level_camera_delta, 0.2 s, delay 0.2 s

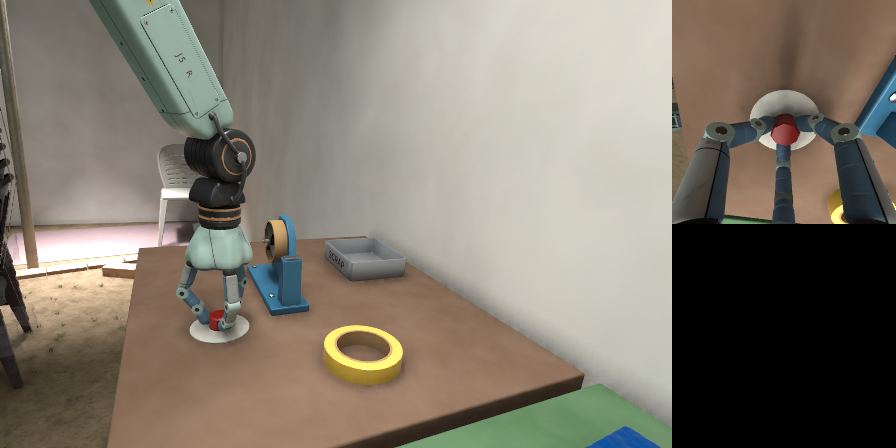R -159 306 546, -1 100 0, 99 1 12, 26, tips 0 -20 145, 18 12 146, -18 10 145. Base. Camera 327, 2 25 97, 100 -8 0

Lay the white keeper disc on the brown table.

R500497500500500500504t500497500i502502500m497502500
